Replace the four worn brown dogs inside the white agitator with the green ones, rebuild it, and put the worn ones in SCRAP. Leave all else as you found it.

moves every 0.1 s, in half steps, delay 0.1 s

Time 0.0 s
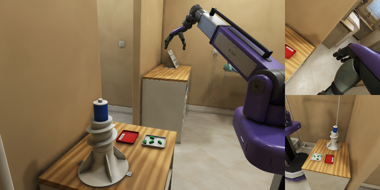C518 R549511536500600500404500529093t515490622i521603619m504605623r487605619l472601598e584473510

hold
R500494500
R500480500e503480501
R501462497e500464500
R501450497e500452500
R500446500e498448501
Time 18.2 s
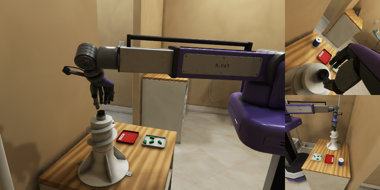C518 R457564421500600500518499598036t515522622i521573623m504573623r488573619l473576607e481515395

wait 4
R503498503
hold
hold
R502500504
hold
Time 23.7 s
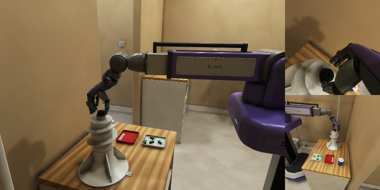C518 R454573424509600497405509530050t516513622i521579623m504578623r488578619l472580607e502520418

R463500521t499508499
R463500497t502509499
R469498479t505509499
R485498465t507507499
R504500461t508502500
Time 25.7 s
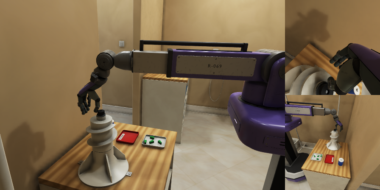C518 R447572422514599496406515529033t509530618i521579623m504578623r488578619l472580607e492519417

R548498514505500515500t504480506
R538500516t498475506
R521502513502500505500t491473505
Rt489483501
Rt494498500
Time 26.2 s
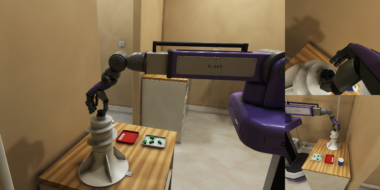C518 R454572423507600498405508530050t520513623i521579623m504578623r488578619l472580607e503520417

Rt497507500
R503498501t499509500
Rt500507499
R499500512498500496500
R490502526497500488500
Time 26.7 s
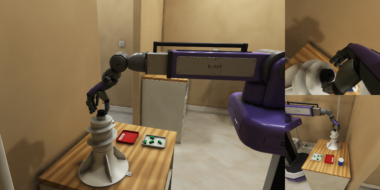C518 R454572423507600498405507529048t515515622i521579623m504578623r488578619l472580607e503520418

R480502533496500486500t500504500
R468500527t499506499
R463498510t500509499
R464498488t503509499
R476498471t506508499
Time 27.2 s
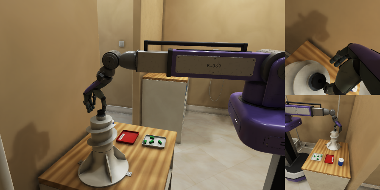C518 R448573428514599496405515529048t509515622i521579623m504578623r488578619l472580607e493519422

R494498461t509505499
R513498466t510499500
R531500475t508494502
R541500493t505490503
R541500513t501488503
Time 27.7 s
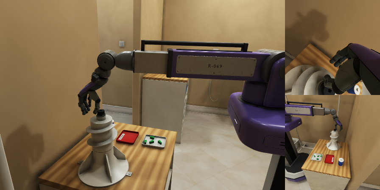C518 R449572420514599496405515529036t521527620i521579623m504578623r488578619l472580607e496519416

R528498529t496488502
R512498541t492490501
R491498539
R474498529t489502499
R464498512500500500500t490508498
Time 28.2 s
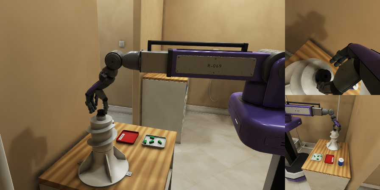C518 R453572426514599496406515529056t522507623i521579623m504578623r488578619l472580607e498519421

R463498490t496511498
R474498472t502509498
R492498462t507507499
R512498464t511503501
R532500473t512496502
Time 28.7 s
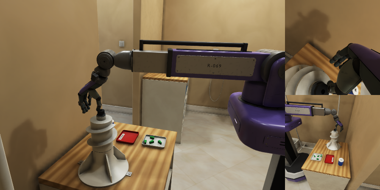C518 R446572423514599496405515529037t506526619i521579623m504578623r488578619l472580607e492518418

R542500490t511489503
R542502512t506482504
R531502530t499480504
R512500541t493484503
R491498539t492491501
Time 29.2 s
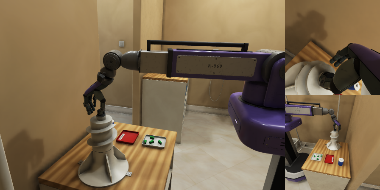C518 R453572423514599496406515529050t526513622i521579623m504578623r488578619l472580607e498519419

R475498528t490499500
R465498509t492505499
R464498488t497508499
R476498471t502508499
R494498463t507507499
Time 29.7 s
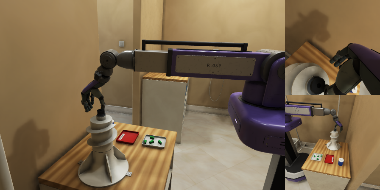C518 R446572427514599496405515529050t505513621i521579623m504578623r488578619l472580607e491518421

R514498463t512502500
R532498475t510495501
R542498492502502504500t506491502
R547496512503500512500t500491502
R544492515504500518500t498495501
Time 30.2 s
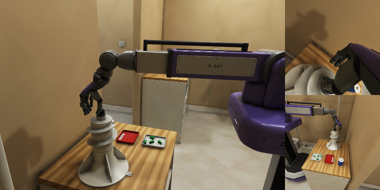C518 R451572420512599497405513529045t520518621i521579623m504578623r488578619l472580607e500519416

R537490503504500520500t497498500
R525492493505500515500t497501500
Rt497502500
R504498500501500502500
hold
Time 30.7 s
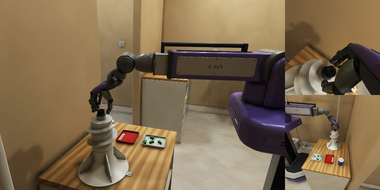C518 R457570421500600500404500530047t516516622i521579623m504578623r488578619l472580607e510520415

Rt500502500i500496500m500497500r500497500l500497501
Rt500504500i500495500m500495500r500496500l500496501
Ri500495500
Rt500504500
Ri500497500l500499500
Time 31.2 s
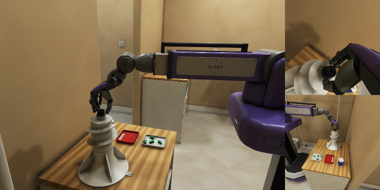C518 R457570421500600500404500530038t515520622i521574623m504574623r488574619l472576607e510520415

Rt500499500i499500500
Rt500502500i500497500m500496500r500496500l500496500
Rt500504500i500494500m500495500l500493500
Rm500495500r500496500l500492500
Rt500504500i500494500m500495500r500496500l500493500
Rt499504500i500498500m500495500r500496500l500494500
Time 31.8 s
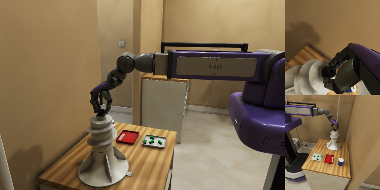C518 R457570421500600500404500530029t516524622i521568623m504569623r488570619l472569608e510520415

Rt499504500m499500500r500496500
R503498501t500504500m500501500r500496500l500496500
Rt500503499i500494499m500497499r500495500
Rt501507498i500491499m501494499r500494500
Rt501507498m500495499
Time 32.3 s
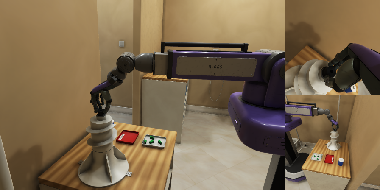C518 R457570421500600500404500530024t515528622i521566623m504567623r488563619l472561608e510520415

R503498501500476500500t501509498
R504500500500432500500t501511497i499492499
R505500502500400500500t502512496i499491498m500496498
R503498503500388500500t502513496i499490498m501495498
R503496503498412501500t502513496
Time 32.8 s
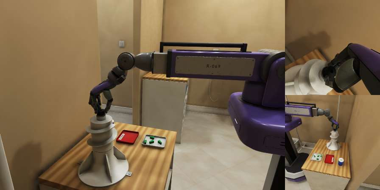C518 R458570421501600501401501489022t515529622i522565623m503567623r488559619l472561608e509520424

R503494501498456501500
R503494501498486501500
Rt502512496i499491498m500496499
Rt502510497i499493499
Rm500497499
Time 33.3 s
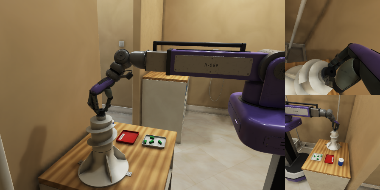C518 R458570421500600500413500450022t515528622i521564623m504566623r488559619l472561608e505519432

hold
R502488504
R503470507
R504468524500502500500
R507482550500504500500
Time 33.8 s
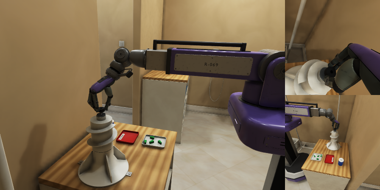C518 R458567422500600500413500450022t515527622i521564623m504566623r488559619l472561608e505517433

R508512573500506500500
R509544590500506500500
R510570592499506498500
R510584585499506498500
R509596570500506500500t502513496i500492498
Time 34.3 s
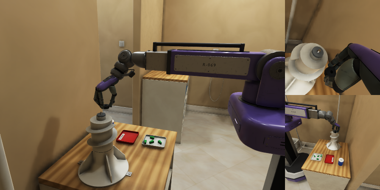C518 R460573440501600499411500455022t515527622i521564623m504566623r488559619l472561608e506523447

R508606551t502514495i500491498m500496499
R505614541502502499500t502515495i499490498
R505616537502504499500
R505614535t501513496
R505614535
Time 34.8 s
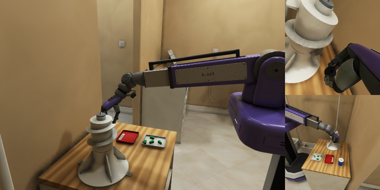C518 R461603455501600499409501458022t516529621i521565623m504566623r488559619l472561608e506547459

R505612535502502499500
R505604531500504500500
R504588524
R502566514
R503550507
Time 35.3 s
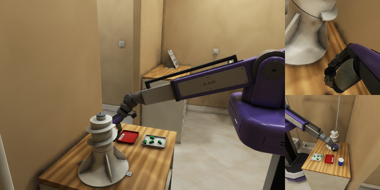C518 R462631463501600499408500460022t515528621i521565623m504566623r488559619l472561608e505571467

R503538503t502512497i500491499
R502524499t501509498i500493499m500497499
R500510500
Rt502511497
hold
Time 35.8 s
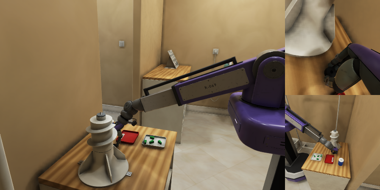C518 R462641464501600499408501460022t515527622i522564623m503566623r488559619l472561608e505579468

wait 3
R502498499
hold
hold
R500498500
hold
Rt501508498i499495499m501498499
Rt500503500i500498500m500499500
Rt500499500i500501500m500501500
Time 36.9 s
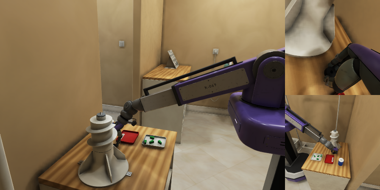C518 R462641464501600499408501460023t515527622i521564623m504566623r488559619l472561608e505579467

Rr500501500l500501500
Ri500501500m500501500r500502500l500502500
Rt500499500i500501500m500502500r500502500l500502500
Rt500497500i500503500m500503500r500504500l500504500
Rt500494500i500508500m500506500r500509500l500509500
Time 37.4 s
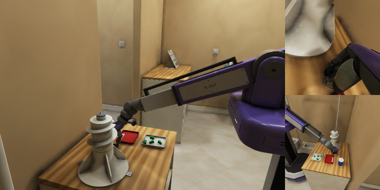C518 R462641464501600499408501460026t515525622i522566623m503567623r488561619l472563608e505579467

Rt500494500i500509500m500507500r500513500l500513500
Rt500497500i500506500
Rr500506500
Ri499500499l500502500
hold
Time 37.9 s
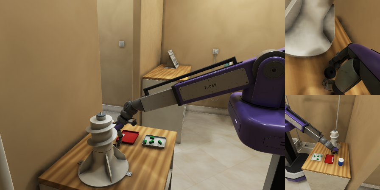C518 R462641464501600499408501460040t515520622i522575624m503575623r488575619l472576607e505579467

hold
R502494499i500501500r500501500l500501500
R504472498500502500500t500497500i500503500m501503500r500503500l500503499
R503444497
R502412484500508500500t500498500
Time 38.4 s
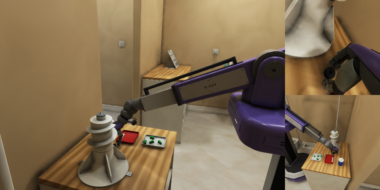C518 R462637463501600499408501461043t515518622i521576623m504577623r488577619l472579607e506574467

R498388470501514502500i500501500
R498380461501518502500
R497376460500520500500
R497374458498520501500
R497376458499520503500
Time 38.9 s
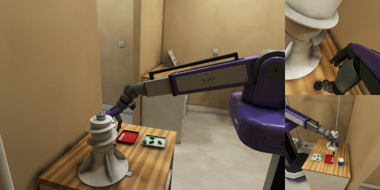C518 R461607455501600500403500474045t515517622i521578623m504578623r488578619l472580607e509547454

R497382460499518503500
R497388460501518502500
R495406454501522502500
R494422442499528503500
R493432424499536503500
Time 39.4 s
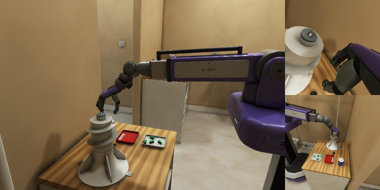C518 R460581445499600500400499491045t515517622i521578623m504578623r488578619l472580607e512529442

R492436409501542502500
R491452412501542502500
R492476429499534503500
R495500454499522503500
R498516477499512503500
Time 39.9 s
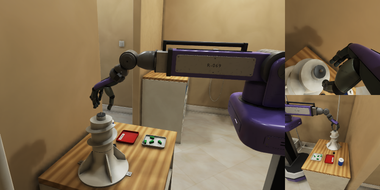C518 R458567424497600501403497524045t515517622i521578623m504578623r488578619l472580607e512518417

R501514493
hold
hold
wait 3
R502500504
hold
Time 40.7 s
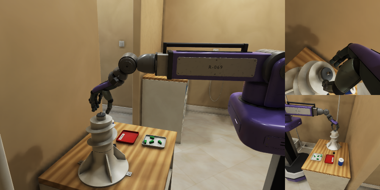C518 R457570421496600501405496529045t515517622i521578623m504578623r488578619l472580607e512520414

hold
R503498501
hold
R503504501
R503514501
R501520502
R501520502
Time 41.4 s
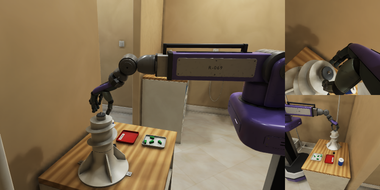C518 R457572421496600501405496529045t515517622i521578623m504578623r488578619l472580607e512523414

R503514501
R503506501
hold
Rt500502500i500498500m500498500r500499500l500498500
Rt500505500i500495500m500494500r500495500l500495501
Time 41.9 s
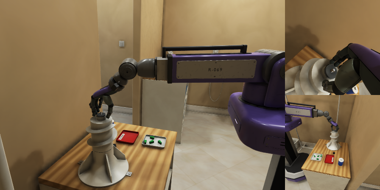C518 R457575421496600501405496530045t515517622i521577623m504578623r488578619l472579607e512524414

Rt500505500l500496501
Rt500505500i500495500m500494500r500496500l500496501
Rt500504500i500495500m500499500r500496500l500494500
Rt500504500i500495500r500496500
Rt500502499i500499500m500498499r500495500l500495500
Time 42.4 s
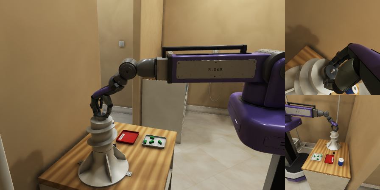C518 R457575421496600501405496529034t515523622i521571623m504573623r488571619l472572608e512524414

Rt501506498i500497499m500496499r500495500
Rt501508498i500495499
hold
Rl500499500
R501492502m500496499
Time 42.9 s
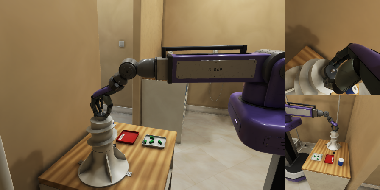C518 R457575421496600501405496529032t515524622i521571623m504572623r488566619l472568608e512524414

R501488502
Ri500496499r500499500l500499500
R503496501t500507498i500495499m500496499
hold
Rt500508498
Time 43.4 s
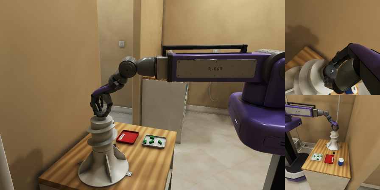C518 R457573421496600501405496529029t515525622i521569622m504571623r488565619l472567608e512523414

R503496501
R503478501t500509498
R502460505
R504458520i499495499
R505472537
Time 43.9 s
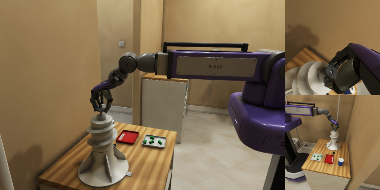C518 R458568422496600501405496529029t515525621i521569622m504571623r488565619l472567608e512520414

R506502563
R510532581
R511554589t501510497i500494499m500496499
R511564583
R509572564502500499500
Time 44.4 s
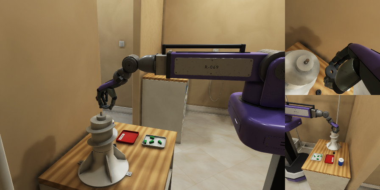C518 R460576442496600500404496529029t515526621i521569622m504571623r488565619l472567608e514525431

R507580550
R505594541
R506604539
R506608539500500500500
R506608539
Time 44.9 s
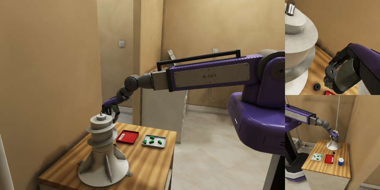C518 R461602453497600501404497529029t515526621i521569622m504571623r488565619l472567608e513546440

R506608539
R506606539
R505592535
R503578527t499510498m501495499
R503558516
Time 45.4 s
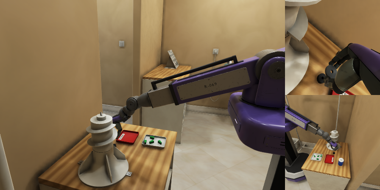C518 R462628463497600501404497529029t515526621i521569622m504571623r488565619l472567608e512569449

R504540509
R504518505
R501504502
hold
hold
Rt502510497
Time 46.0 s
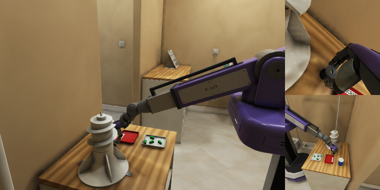C518 R462634464497600501404497529029t514526622i521569622m504571623r488565619l472567608e512574450

hold
hold
hold
hold
R498510496503498501500
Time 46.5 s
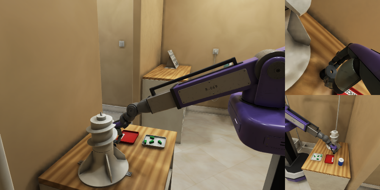C518 R462634464497600501404497529029t515526621i521569622m504570623r488565619l472567608e512574450

R498522496506498499500
R499524498
R502518499
R502510499
Rt500508498i500495499m500497499
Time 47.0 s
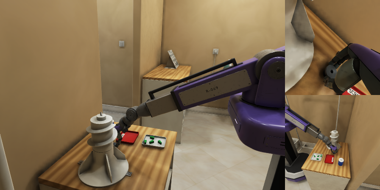C518 R462639463497600504404496528029t515526621i521569622m504570623r488565619l472567608e511578448

Rt500503500i500498500m500499500
Rt500499500i500501500m500501500
Rr500501500l500501500
R501500502t500499500i500501500m500501500r500502500l500502500
Ri500501500m500501500r500502500
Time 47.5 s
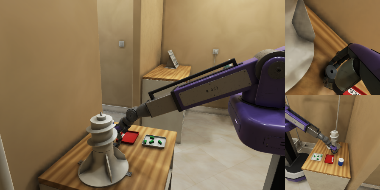C518 R462639463497600504404496528032t515524622i521571623m504572623r488565619l472567608e511578448

Rt500497500i500503500m500503500r500504500l500504500
Rt500493500i500507500m500507500r500509500l500508500
Rt500493500i500507500r500512500l500511499
Rl500509499
hold
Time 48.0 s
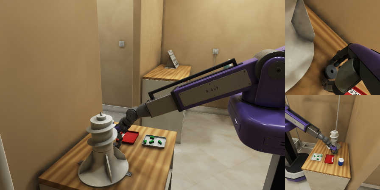C518 R462639463497600504404496528046t515517622i521578623m504579623r488578619l472579607e511578449

hold
R502494499t500499500r500501500l500501500
R502472499t500496500i500504500m500504499r500504500l500504499
R501446497t500492500i500508500m500507499r500508500l500507498
R500414491t500490500i500510500m500510500r500510500l500509497
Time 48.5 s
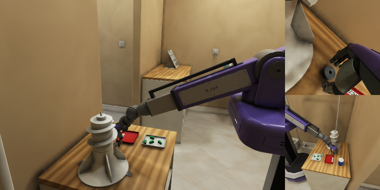C518 R462635463497600504404496528052t515514622i521581623m504581623r488582619l472583606e511576448

R498390481t500489500i500511499m500511500r500511500l500509497
R497380469t500489500i500510498m500511500r500510500l500509496
R497382460497500499500t500489500i500510498m500511500r500510500l500508496
R498382455t500489500i500510497m500511500r500511500l500508496
R496382451t500491500m500508500r500509500l500506497
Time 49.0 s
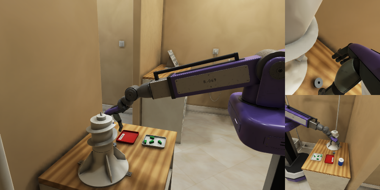C518 R461607456498600503404497528086t515497622i521598621m504598623r488598619l472597601e512553443

R496384451i500504499m500505500
R495390450497502499500
R495396439
R493410426497500499500
R492426414497500497500
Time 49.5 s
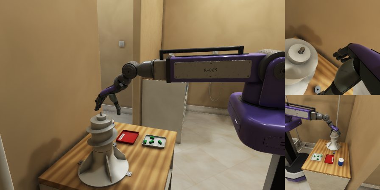C518 R459575439498600502404498529093t515490622i521603619m504605623r487606619l472601598e512525428

R491442412
R493470424497500499500
R496496443
R498516466
R501528487
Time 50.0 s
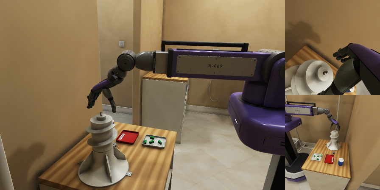C518 R457570421500600501405499530093t515490622i521603619m504605623r487606619l472601598e510519414

R502522499
hold
hold
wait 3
R502498504
hold
